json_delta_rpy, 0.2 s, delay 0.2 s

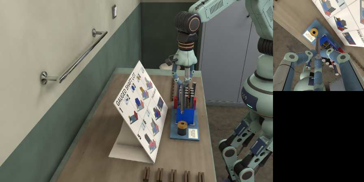R 518 189 265, 0 0 -100, -8 -100 0, 10, tips 0 -13 145, 11 6 146, -12 6 146. Base. Camera 873 1106 750, -15 -87 -47, -98 18 -3

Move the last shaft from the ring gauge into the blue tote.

{"arm": {"position": {"x": -5.5, "y": -11.1, "z": -0.5}, "grip": 0.06}}
